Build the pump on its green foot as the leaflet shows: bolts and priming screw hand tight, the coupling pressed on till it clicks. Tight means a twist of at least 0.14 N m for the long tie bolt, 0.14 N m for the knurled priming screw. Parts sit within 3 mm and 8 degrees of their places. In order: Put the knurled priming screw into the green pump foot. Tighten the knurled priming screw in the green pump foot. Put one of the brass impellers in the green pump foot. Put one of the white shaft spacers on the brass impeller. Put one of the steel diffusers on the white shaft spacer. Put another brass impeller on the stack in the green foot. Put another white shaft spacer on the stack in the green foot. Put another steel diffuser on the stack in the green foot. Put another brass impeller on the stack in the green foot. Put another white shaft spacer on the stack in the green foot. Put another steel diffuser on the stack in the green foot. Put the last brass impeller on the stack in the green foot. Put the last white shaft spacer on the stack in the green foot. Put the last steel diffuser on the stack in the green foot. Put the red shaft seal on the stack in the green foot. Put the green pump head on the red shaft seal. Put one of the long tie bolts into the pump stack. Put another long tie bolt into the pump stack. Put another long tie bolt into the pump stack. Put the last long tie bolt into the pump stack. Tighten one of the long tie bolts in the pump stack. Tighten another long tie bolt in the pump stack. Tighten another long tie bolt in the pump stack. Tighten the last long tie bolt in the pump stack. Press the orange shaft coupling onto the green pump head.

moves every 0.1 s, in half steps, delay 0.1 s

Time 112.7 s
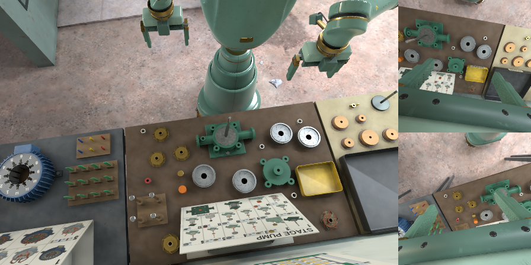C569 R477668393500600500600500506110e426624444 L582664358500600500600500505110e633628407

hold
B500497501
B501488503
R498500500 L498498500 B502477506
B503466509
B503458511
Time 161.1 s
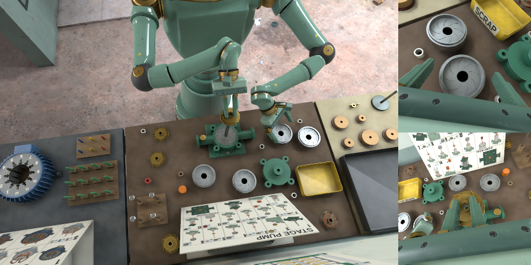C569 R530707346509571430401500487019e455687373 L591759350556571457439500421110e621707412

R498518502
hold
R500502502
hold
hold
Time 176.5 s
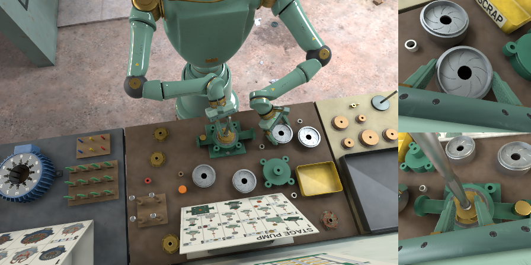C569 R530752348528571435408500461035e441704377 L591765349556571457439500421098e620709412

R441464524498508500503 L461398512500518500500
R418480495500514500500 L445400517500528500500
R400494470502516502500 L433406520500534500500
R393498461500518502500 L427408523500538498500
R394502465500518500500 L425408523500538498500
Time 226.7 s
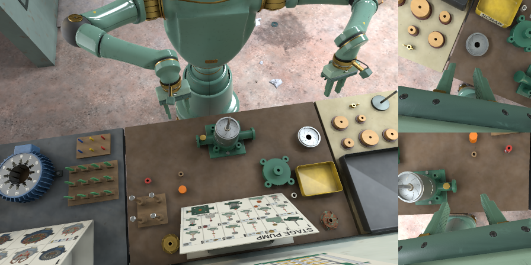C569 R481713350509594467404500473060e407653396 L624714367510594467405500470034e651675445

B515511447
B518512441
R500500500 B519514435
B521515429
B522515425
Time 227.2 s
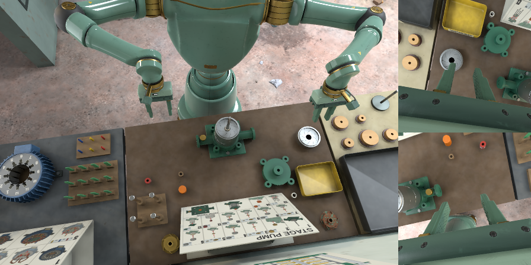C569 R462714351502594466400500494060e399653412 L605714337503594466400500491034e648675406

B523516421
B524517418
B525517416
B526517415
B526517413
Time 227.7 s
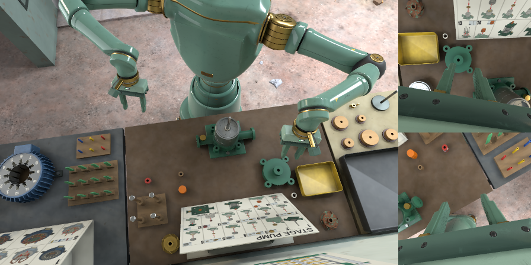C569 R437713358492594466403500523060e394653435 L570714303493594467402500520034e630675357

B526517413
B525517414
B525517416
B524517418
B523516421
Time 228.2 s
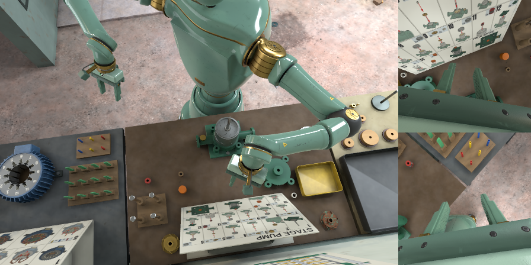C569 R413713374482594470414500552060e396653460 L523714281483594470413500549034e597675313

B522515425
B521515430
B520514434
B518512440
B515511447
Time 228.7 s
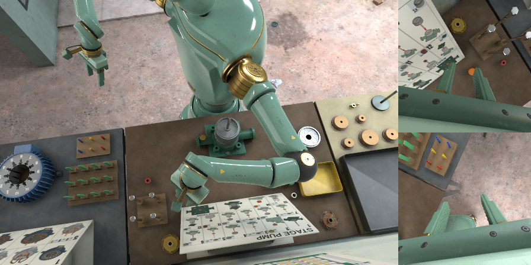C569 R398714392475594476431500572060e403653479 L480714274476594476428500570034e561675287

B513510454
B511508461
B509507468
B507505477
B505503485
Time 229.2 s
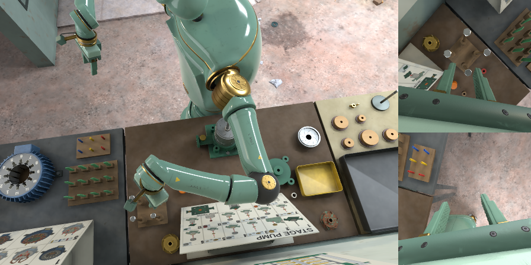C569 R391714404472594480442500582060e409653488 L455714275473594479440500580034e540675276

B502502493
hold
hold
hold
hold
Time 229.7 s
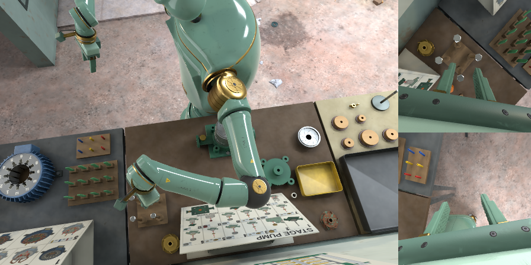C569 R391713405471594481444500583060e409653489 L452714275472594480441500581034e538675276

L506488501500494500503
L512476502500486502500
L520458504500478502500
L526442503498470502500
L528434503498464502500
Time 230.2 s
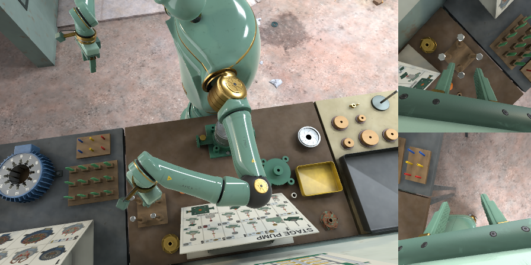C569 R390714405472594481444500583060e409653489 L455708275474594476432500573037e538674276

L528434503498462502500
L529438497496462501500
L528444491496462499500
L525452484498462500500
L523462476498462500500
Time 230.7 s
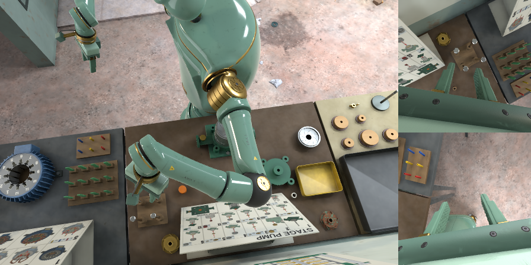C569 R390714405472594481444500583060e409653489 L462692275482592466412500547037e537669276

L522470468496462499500
L522478459496462501500
L519486453496462499500
L517494444496462499500
L514502437496464499500
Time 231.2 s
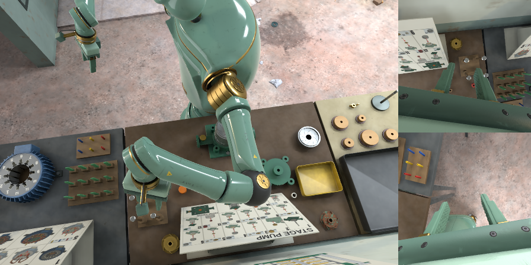C569 R391714405472594480444500583060e409653489 L467686264494591460401500514037e535667276

L513508433496464499500
L512514437494462499500
L511520443494462499500
L509528451494464499500
L510536457496464499500
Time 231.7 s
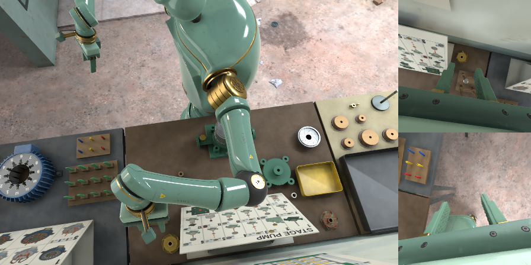C569 R390714405472594480444500583060e409653489 L470689248509590458402500480037e532667276

L508542467496464499500
L507548475496462499500e486498499
L503554482496462499500
L504560489496464499500
L505566495496464497500
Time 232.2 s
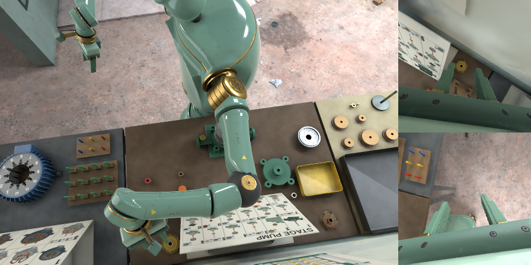C569 R390714405472594480444500583060e409653489 L471702241524589461414500448037e528667275

L504568499496464497500
L502570500496464497500
L502570500496464499500
L502570500496464499500
L502568500498464498500
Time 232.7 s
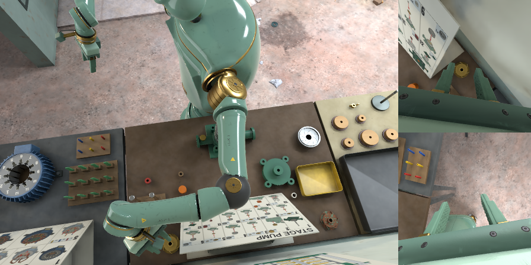C569 R390714405472594481444500583060e409653489 L472721240538587468436500423037e521670275

L504570501498464498500
L504570501498464498500
L502570500498462498500
L502570502498462498500
L502570502498464498500
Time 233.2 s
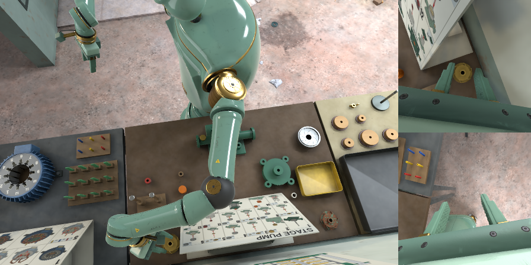C569 R391713405471594481444500583060e409653489 L472740240549585482466501406037e510676276

L502568500498464498500
L500564500498466498500
L500556500498470500500
L500542500498478500500
L502526500498486500500
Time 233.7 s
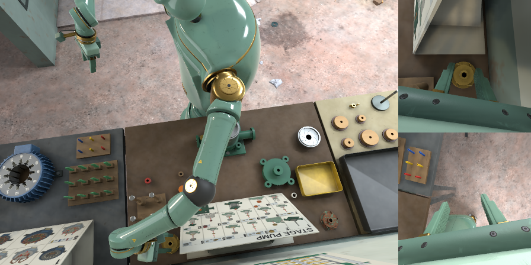C569 R390714405472594481444500583060e409653489 L472757240554584498496500400037e499685278

L502512502
hold
hold
hold
L497506495500496500500
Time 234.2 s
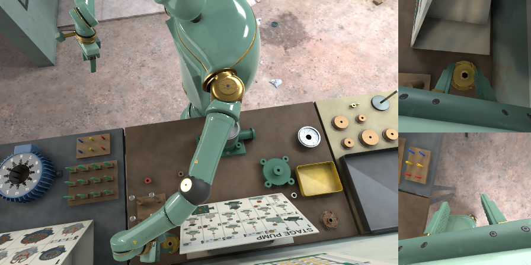C569 R390714405472594480444500583060e409653489 L473759240555584499500500400037e498686279

L496516491500490500500
L498526491500486500500
L499530496500486502500
L498528498500490502500
L500522500500492500500
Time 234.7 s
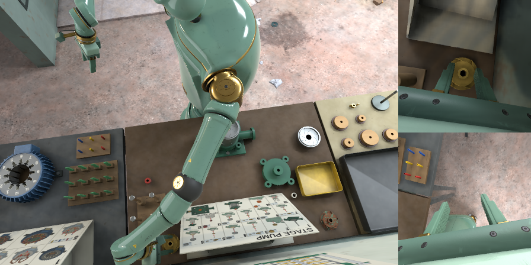C569 R390714405472594481444500583060e409653489 L472765239554584505509500400037e493691281

L500516500500494500500
L500510500
L500504500
hold
hold
L500498500500500500463
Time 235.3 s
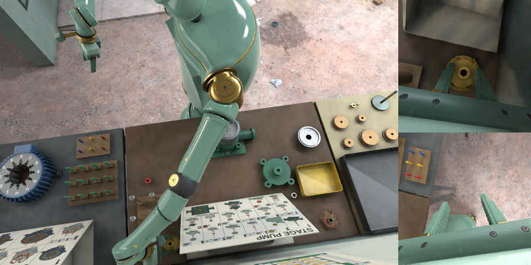C569 R390714405472594480444500583060e409653489 L472768239554584507513500401037e489696284

hold
hold
hold
hold
hold
hold
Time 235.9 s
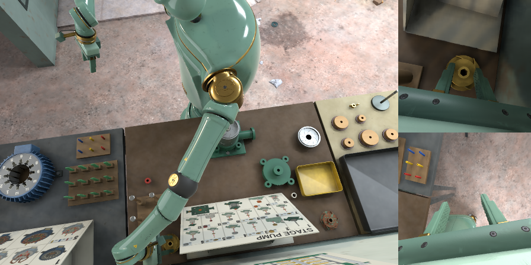C569 R390714405472594481444500583060e409653489 L472768239554584507513500401019e489696284

hold
L502496500
L502480502
L502460502500502500500
L502432500500510500500
L500412500500520500500
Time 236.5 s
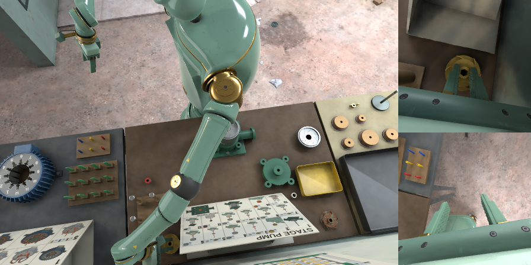C569 R390714405472594481444500583060e409653489 L472763239554584506511500401019e494689281

L500412502500530500500
L502422502502536498500
L502428500502538498500
L500430500500538498500
L500430500500536500500
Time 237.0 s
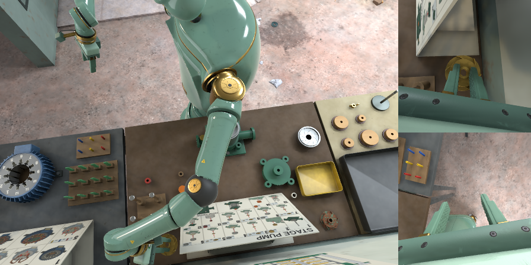C569 R390714405472594481444500583060e409653489 L472742239553584490481500402019e506677276

L500430500502536500500
L500430500502538498500
L500430500500538498500
L500430502500536500500
L500430502500536500500
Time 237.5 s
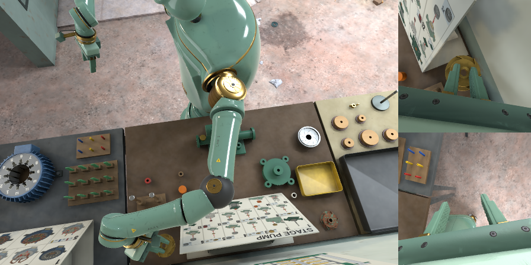C569 R390714405472594481444500583060e409653489 L471724238547584473449500414019e516671275

L500432500500538500500
L498432500500538498500
L498430500500538498500
L498430502500538500500
L498434502500536500500
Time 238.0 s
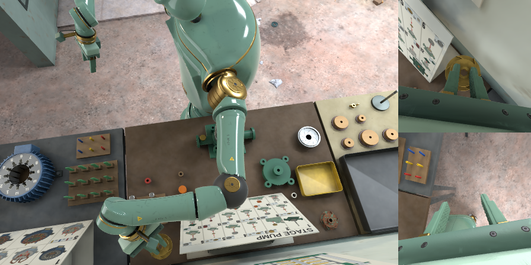C569 R390714405472594481444500583060e409653489 L471705239535584458423500436019e524667275

L497438506500536500500
L492448511500538500500
L484460517500538500500
L479474525500536500500
L473486534500536500500
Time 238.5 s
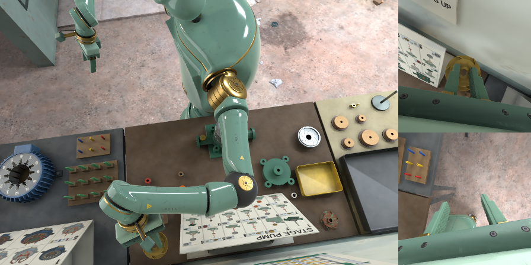C569 R390714405472594481444500583060e409653489 L468692241519584449406500466019e528667275

L468500541500538500500
L465510546500538500500
L462516550500538500500
L460518551502538500500
L459520553502538500500
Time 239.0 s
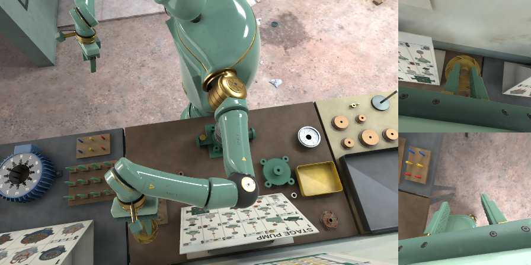C569 R390714405472594481444500583060e409653489 L459694253501584445400500499019e528669275

L459520553502538500500
L459520553500538500500
L459520555500538502500e492502500
L459520555500538502500e492498500
L462518550502536500500e488502498
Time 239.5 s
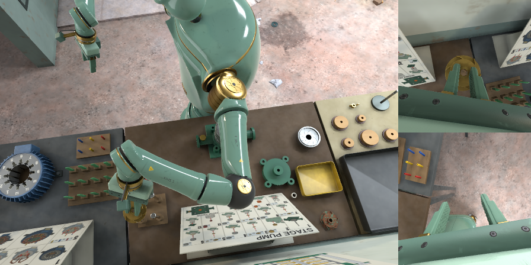C569 R390714405472594481444500583060e409653489 L449699267482584448406500533019e526670275

L476512532502522500500
hold
hold
L502498500500500500500
L499500504500504500500
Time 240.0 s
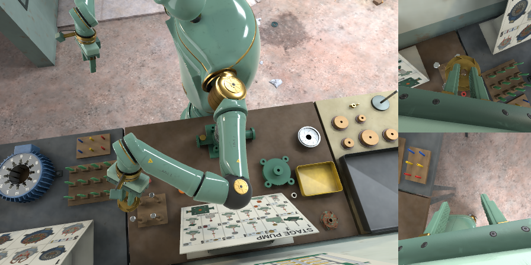C569 R390714405472594481444500583060e409653489 L444702272475584452411500546019e525671275

L484506521500516500500
L470514541500528500500
L461518554500536500500
L459520555500538500500
L459520555500538502500
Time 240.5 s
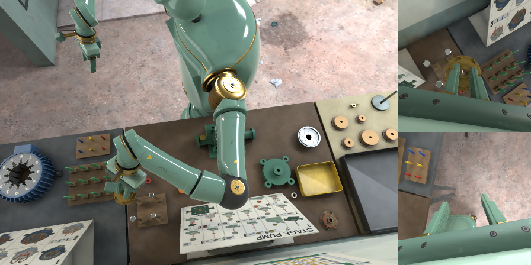C569 R390714405472594481444500583060e409653489 L438705281466584458422500563019e521672275

L459520553500538502500
L459518555500540500500
L461518556502540500500
L464518552502536502500
L467516545500532502500
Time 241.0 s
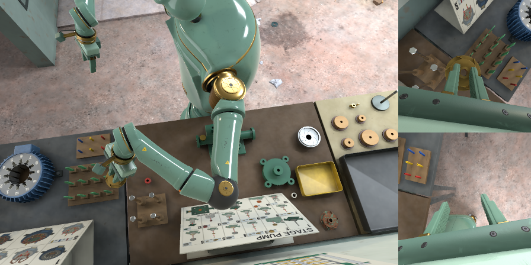C569 R390714405472594481444500583060e409653489 L427710295454584472448500586019e515675275

L475512534500524500500
L484508521500516500500
L494502511
L499498504
hold
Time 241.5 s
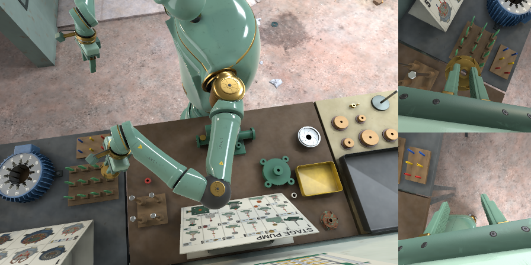C569 R390714405472594481444500583060e409653489 L422713301450584479462500593019e512676275

hold
hold
B499499504
B496496513
B493493523
B491490532
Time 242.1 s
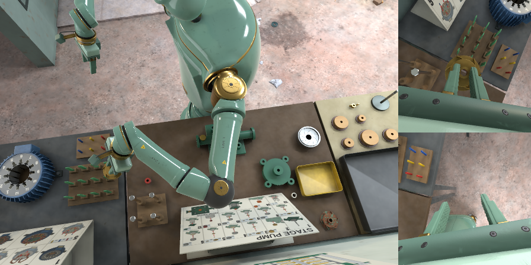C569 R392714403472594480441500581060e408653487 L427713300451584477459500591019e517676277

B489488541
B487485550
B484482558
B482480565
B481478571
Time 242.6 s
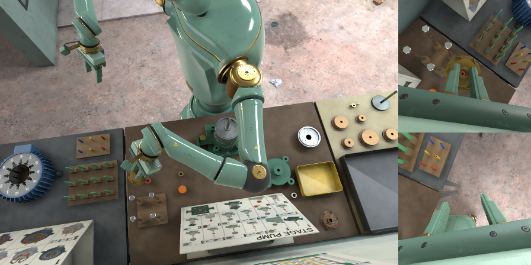C569 R400714389477594475427500568060e399653475 L454713295456584468443500582019e547676290

B480477576
B479476580
B478475583
B477474585
B477473585
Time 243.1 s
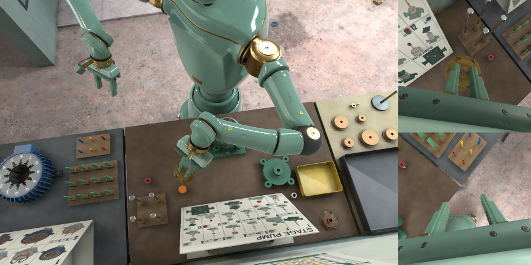C569 R417714372485594469410500544060e392653454 L496713298467584457421500562019e586676319

B478473584
B478474582
B479476580
B480477575
B481478570
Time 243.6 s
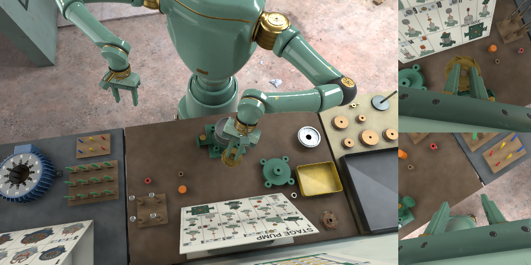C569 R438713361494594466401500516060e390653432 L535713313480584449407500536019e616676360

B483480564
B485483557
B486486549
B489488540
B491490531
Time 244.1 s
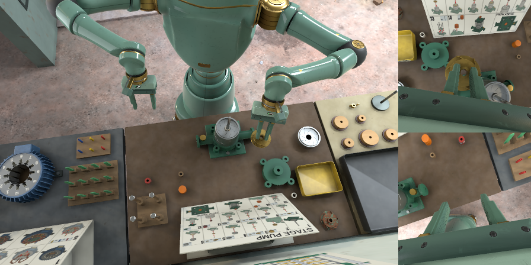C569 R454713358501594466400500496060e393653418 L559713329491584446402500517019e628676391

B494493521
B497497512
hold
hold
hold
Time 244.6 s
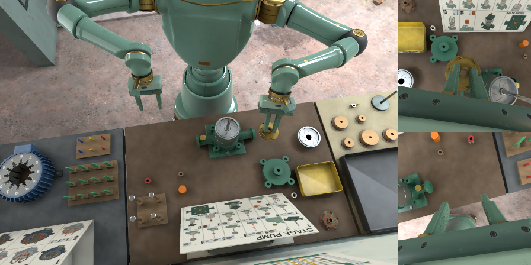C569 R457714357503594466400500492060e394653415 L563713333493584446401500513019e630676397

hold
hold
hold
R498510488497500499478 L494494506500496500500
R492522471494500500500 L486486513500490500500
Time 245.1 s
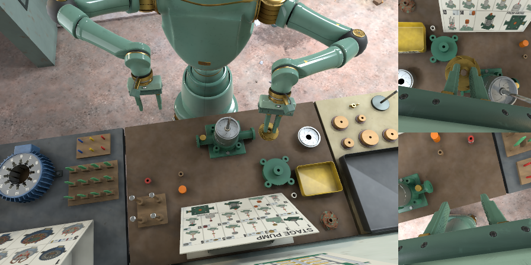C569 R457714356503594465400500492042e394653414 L562713333494584446401500512019e630676397

R488542447489498500500 L472478522500482500500
R484556429485498499500 L462470530500474500500
R483566419480498498500 L459468533500472500500
R481568415480498498500 L464470530500476500500
R481568415480496498500 L474480524500482500500
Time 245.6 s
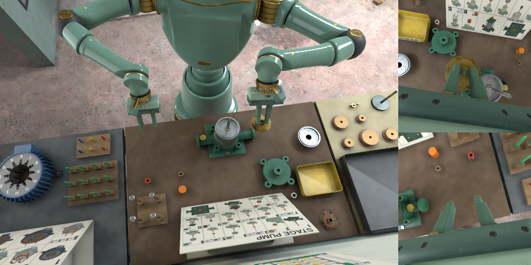C569 R453729338504589454400500491038e394666408 L554706340504584445400500492019e621668390

R481568415480496498500 L486486513500488500500
R481566415478496497500e516554478 L494492506
R481566415478498497500e518554479 L497496503
R481566415478498499500
R482566417480498498500
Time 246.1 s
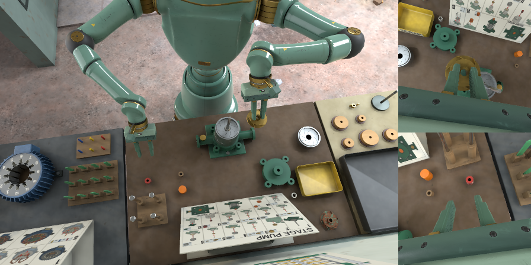C569 R448747315507580440401500488038e399681402 L552704342507584446401500487019e619665388

R483562421480496498500
R484554429482498498500
R489540449487498498500
R493524468491498499500
R495510485
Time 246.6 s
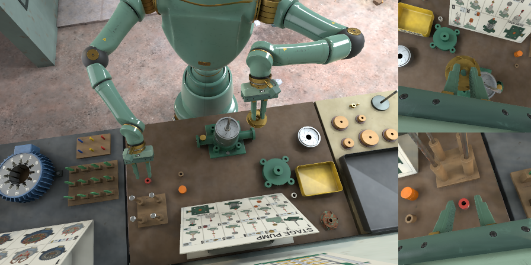C569 R445760300510572431401500486038e407693397 L552704342507584446401500487019e619665388

hold
R500498500
hold
L499498503
L486500503
L470500506
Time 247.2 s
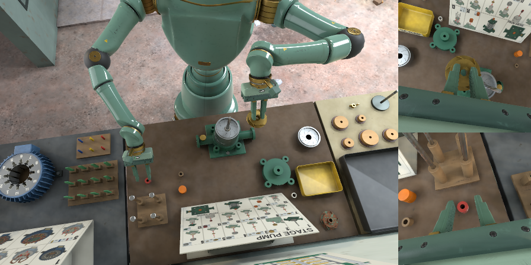C569 R445760299510571430401500486038e408693397 L551704342507584446401500487019e618665387

L448502508
L431502509
L427502510
L436500510
L448500508
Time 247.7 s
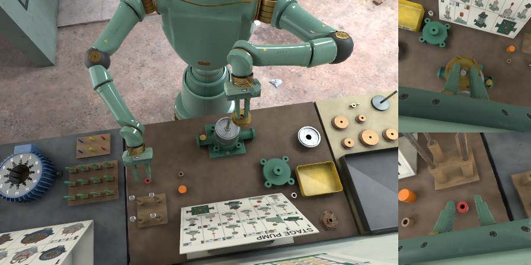C569 R445760299510571430401500486038e408693397 L535705344507584446401500487019e603660379

L460500507
L472500505
L484500503
L492504503
L499508503
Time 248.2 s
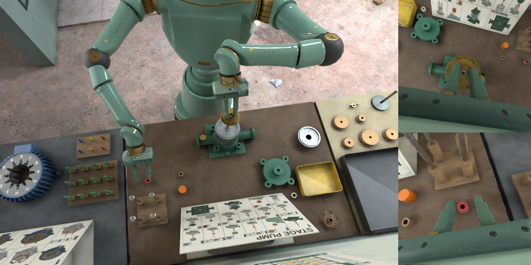C569 R445760299510571430401500486038e408693397 L528706345507584446401500487019e597658377

L501514502
L501516502
L501512502
hold
hold
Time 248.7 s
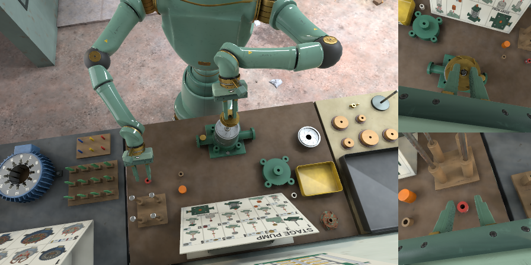C569 R445760299510571430401500486038e408693397 L528709345507584446401500487019e597660376

hold
L500510500
L500526500
L501546502
L501556502
L501558502
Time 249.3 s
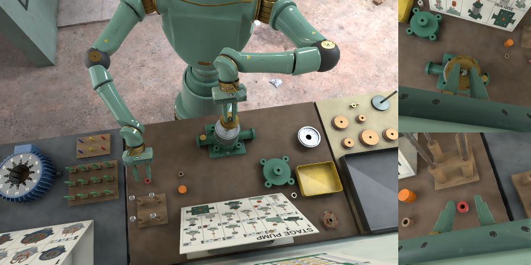C569 R445760299510571430401500486038e407693397 L528718345507584446401500487019e597666375

L499550503
L499540503
L501532504
L501522502
L501512502
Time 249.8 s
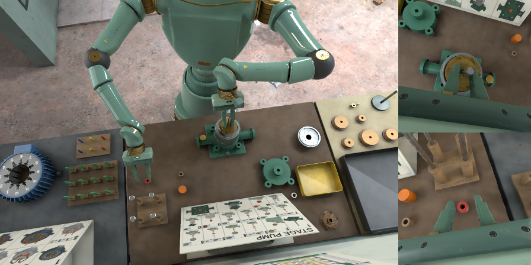C569 R445760299510571430401500486038e407693397 L528729345507584446401500487019e596673373

L501504502
hold
hold
L501504502
L501512502
L501514502
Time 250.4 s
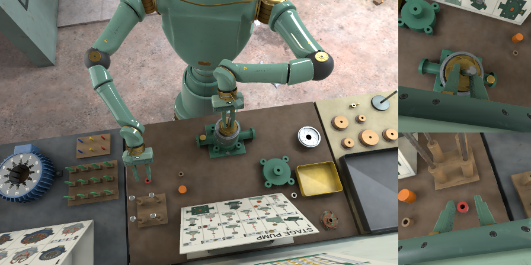C569 R445760299510571430401500486038e407693397 L528730345507584446401499487019e596674373

L501514502
L501508502
L501506502499500498515
hold
hold
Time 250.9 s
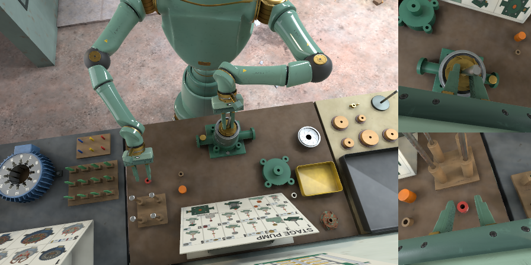C569 R445760299510571430401500486038e408693397 L528733345507584446401500487034e596675373

hold
L499498503
L497488516
L496476531
L494460549
L495454559
